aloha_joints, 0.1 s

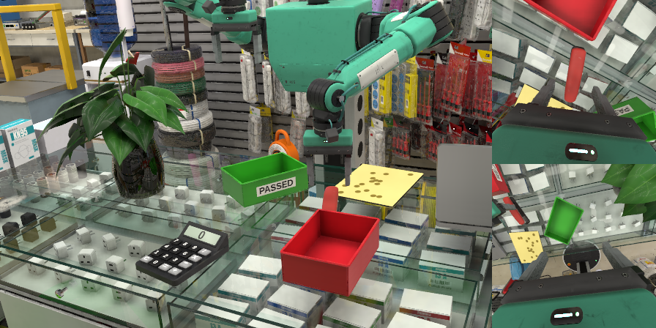R joints 118 11 -97 70 116 -97 60, 630 4 370, 0 0 -100, 0 -100 0, 110. L joints 104 31 -123 66 112 -72 45, 740 296 104, 0 0 -100, 29 -96 0, 74. Torso joints 581. Camera 1847 736 620, -80 -48 -36, -49 87 -8
[1.816, 0.548, -2.145, 1.158, 1.950, -1.262, 0.786, 0.67, 2.051, 0.183, -1.701, 1.227, 2.025, -1.694, 1.040, 1.00, 0.581]

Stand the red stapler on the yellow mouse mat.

[1.792, 0.545, -2.144, 1.150, 1.941, -1.245, 0.785, 0.67, 2.050, 0.183, -1.701, 1.225, 2.025, -1.694, 1.039, 1.00, 0.581]
